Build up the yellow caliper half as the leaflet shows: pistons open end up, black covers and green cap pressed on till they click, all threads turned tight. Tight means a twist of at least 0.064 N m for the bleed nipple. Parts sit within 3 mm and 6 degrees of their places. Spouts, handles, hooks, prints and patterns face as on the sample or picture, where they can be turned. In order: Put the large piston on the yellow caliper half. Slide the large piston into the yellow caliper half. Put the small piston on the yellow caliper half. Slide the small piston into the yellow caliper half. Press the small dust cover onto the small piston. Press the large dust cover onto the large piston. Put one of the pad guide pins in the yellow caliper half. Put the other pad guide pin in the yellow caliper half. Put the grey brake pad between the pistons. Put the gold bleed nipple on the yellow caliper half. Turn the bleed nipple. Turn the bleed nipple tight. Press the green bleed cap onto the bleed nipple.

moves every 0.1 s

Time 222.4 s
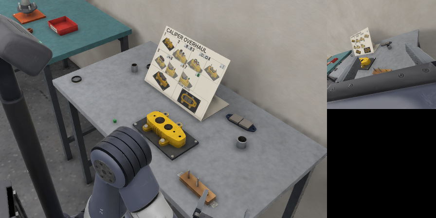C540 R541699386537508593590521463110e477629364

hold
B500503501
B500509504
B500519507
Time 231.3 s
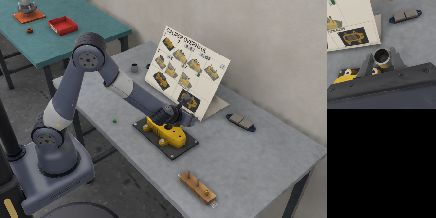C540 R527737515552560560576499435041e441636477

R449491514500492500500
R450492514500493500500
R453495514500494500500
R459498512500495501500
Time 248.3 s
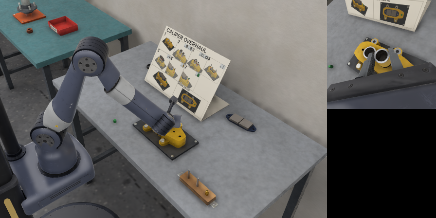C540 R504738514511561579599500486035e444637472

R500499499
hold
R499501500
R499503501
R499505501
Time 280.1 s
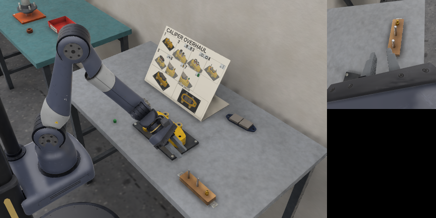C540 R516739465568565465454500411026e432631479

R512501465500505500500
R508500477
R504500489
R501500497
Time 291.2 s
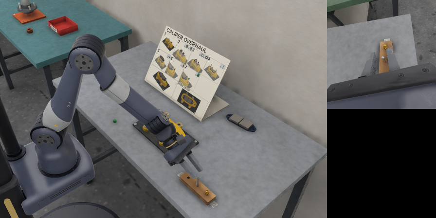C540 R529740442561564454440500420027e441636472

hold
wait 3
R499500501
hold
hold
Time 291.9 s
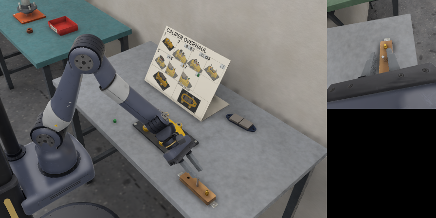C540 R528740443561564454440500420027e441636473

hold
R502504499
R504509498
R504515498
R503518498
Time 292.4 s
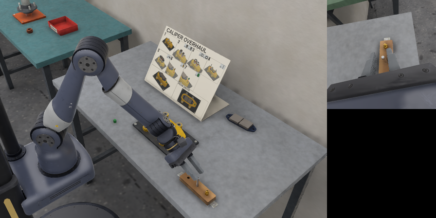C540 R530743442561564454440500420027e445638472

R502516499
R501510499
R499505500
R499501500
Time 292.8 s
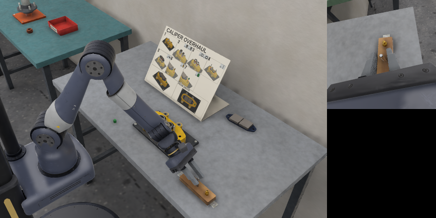C540 R530749442561564454440500420027e449641472

hold
R500499500500500500474
hold
hold
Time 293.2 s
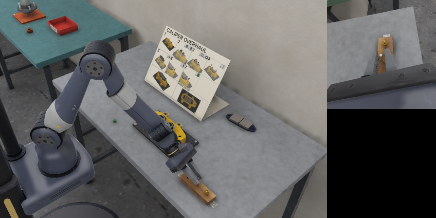C540 R530749442561564454440500420013e449641472

hold
hold
hold
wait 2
R499488500
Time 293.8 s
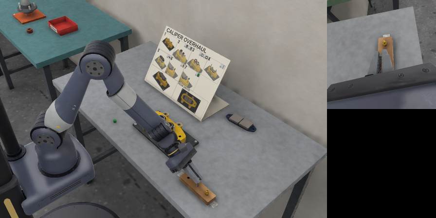C540 R530749442561564454440500420007e449641472

R498476502
R494467512500499500500
R489465524500497500500
R483473536500495500500
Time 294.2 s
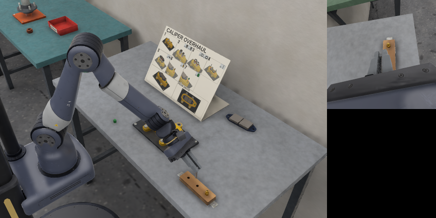C540 R528737447562564455441500419007e438634474

R479483544500494500500
R478490549500494500500
R477494549500494501500
R477496549500493501500
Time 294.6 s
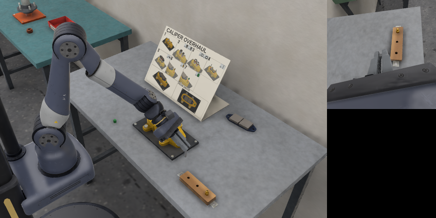C540 R519731468566564460449500414007e427629480

R477496549500493500500
R477496549501493500500
R477495550501493500500
R478495549500493500500
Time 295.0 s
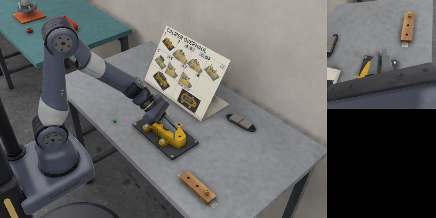C540 R509729489570564468458500409007e419627485

R478496549500493501500
R477495550500493501500
R477495550501493500500
R477497549501493500500
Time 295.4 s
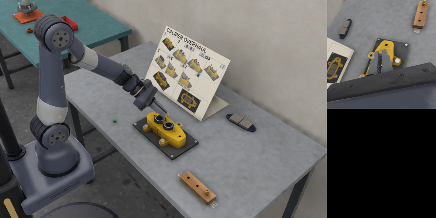C540 R499727510572564475467500406007e414627489

R478499549500494500500
R481508543500495500500
R484517534500496500500
R491520519
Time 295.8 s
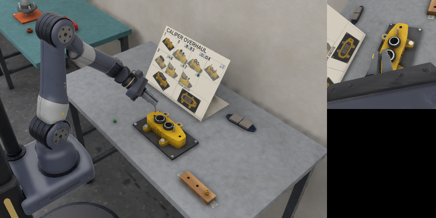C540 R491730529574564480475499403007e414629498

R498518505501499501500
R500511499
hold
R500500499
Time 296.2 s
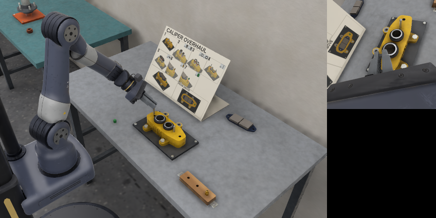C540 R490735531574565481476500403007e416630501

hold
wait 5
R501500498
R502502498
R502504499
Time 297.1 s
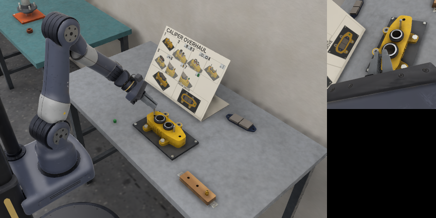C540 R491736530574565481476500403007e417630501

R502505499
R501505499
R500505499
R500505499
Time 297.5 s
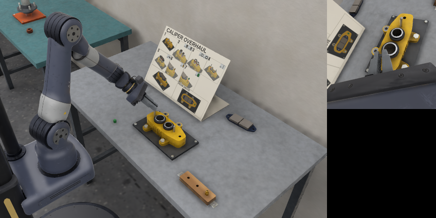C540 R491738530574565482476500403007e418631503

R500506498
R500507498
R500508498
R501508498
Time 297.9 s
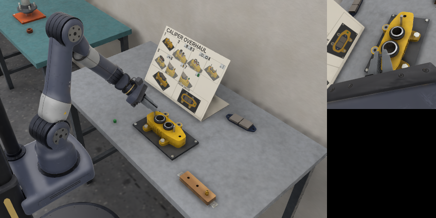C540 R491740531574564482476501403007e419632504

R501509498
R501509498
R501509498
R501509498
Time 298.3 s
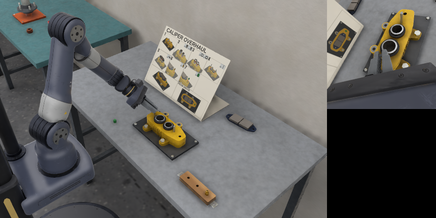C540 R491742531574564482476501403007e420633506

R501509498
R501509498
R501509498
R501509497
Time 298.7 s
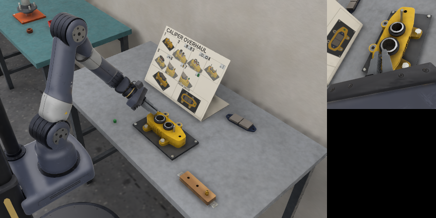C540 R491744531575564482476501403007e421634507

R501511497
R501500499500500500500
hold
hold
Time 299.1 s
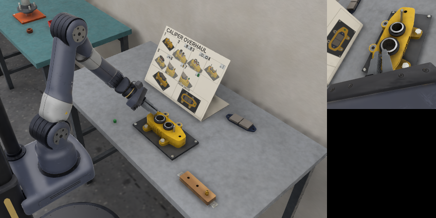C540 R491744531575564482476501403007e421634507

hold
hold
hold
R500500498499500501512
R500500499
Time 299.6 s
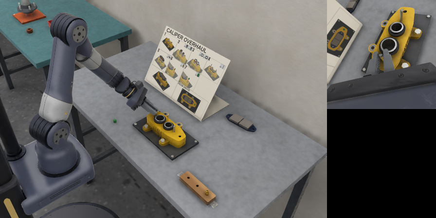C540 R491744530574564481476500403012e421634507

R500500500500500500500
hold
hold
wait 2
R500488499
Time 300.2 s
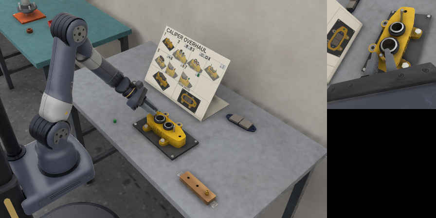C540 R491744531574564481476500403019e421634507

R504477498501500500500
R520474495504499499500
R538478492507498498540
R549486490507494498540
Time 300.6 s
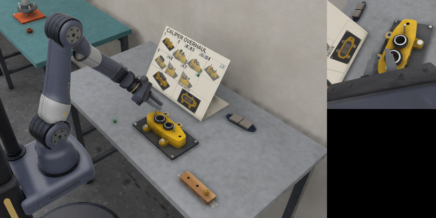C540 R499735529575564486477505403024e419631499

R553494490506491499540
R553499490504489500540
R554501490503487499540
R554501490502485499540
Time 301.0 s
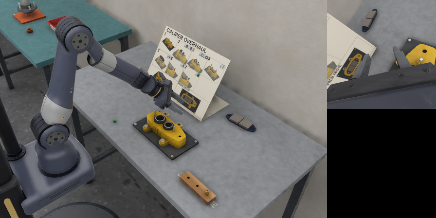C540 R519733525576564500490511401055e429633495

R553501492502485499540
R554500495502483498540
R553500498501482497532
R551500501500482496500
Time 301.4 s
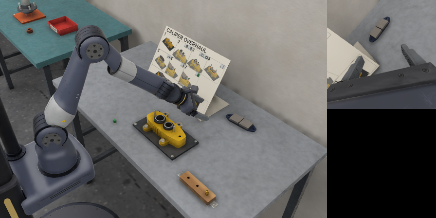C540 R545734522575563522517514402096e444639490

R548500505499482496500
R544499508498481495500
R542499510498481495500
R540500511498482495500
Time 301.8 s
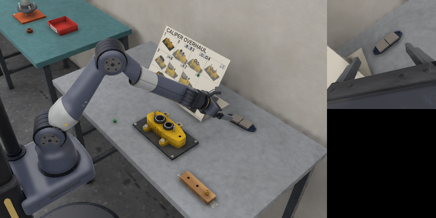C540 R562734524571559538540510409110e458649488

R538503510497482494500
R534509509496482494500
R530516508496483495500
R521527506496487498500
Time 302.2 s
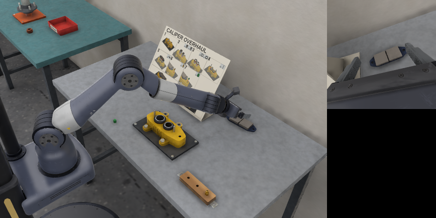C540 R580738528562557554566501425110e471664486

R512536504497491501500
R504532502498495502500
R500522500
R498510500500500501500
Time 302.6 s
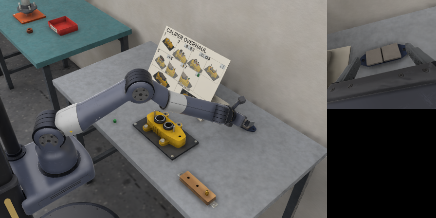C540 R584752529555560558572499431110e478676486

hold
hold
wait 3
R498499500
hold
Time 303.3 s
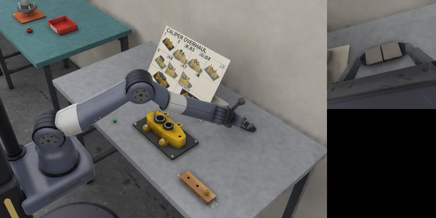C540 R583753530555561557572500431110e478676486

hold
hold
R501506503
R503513505
R502516505
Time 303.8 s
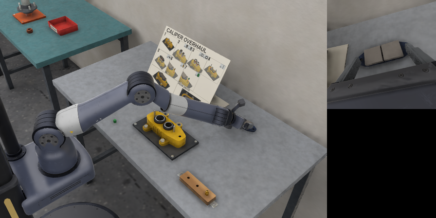C540 R584756531555561557572500431110e479679487

R500513502
R500507501
hold
hold
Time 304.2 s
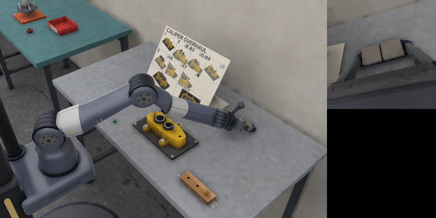C540 R585759532555560557572500431110e480681487

R498500499500500500477
hold
hold
hold
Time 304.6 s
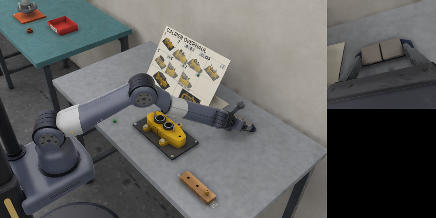C540 R584760531555561557572500431100e480681487

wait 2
R498488499
R495477496
R484469487501501499500
R470470476
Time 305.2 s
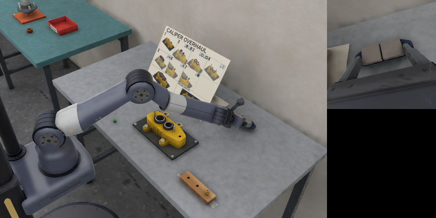C540 R581753529555561557572500430100e477674486

R461474471500501499500
R458480470500502500500
R456484472500502500500
R455485476
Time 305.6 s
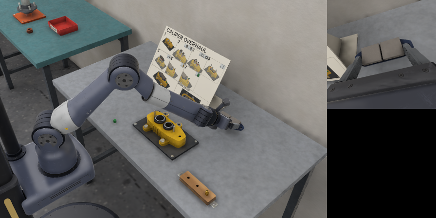C540 R564744517557560556570500429100e465655480

R451484482500501500500
R448484488500502500500
R448484494500502500500
R447484498
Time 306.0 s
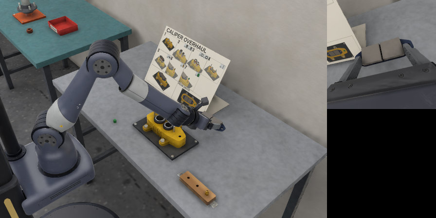C540 R542738512558561554568500427100e450641477

R447485500501501500500
R446485501501502500500
R448485501
R447485501500501499500
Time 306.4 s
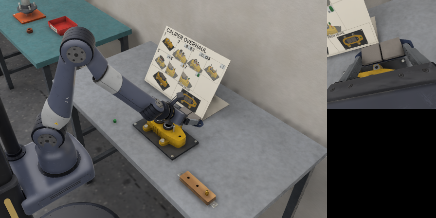C540 R520732512559561553566500425100e432631477

R447486501500502499500
R448489502
R453499502500501500500
R462509501
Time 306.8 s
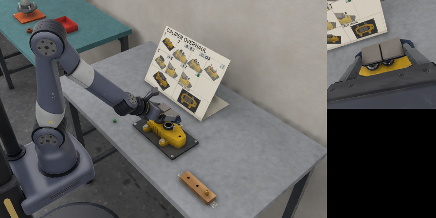C540 R500728512561560551565499424100e412625476

R478515500
R493516500
R500511500
hold
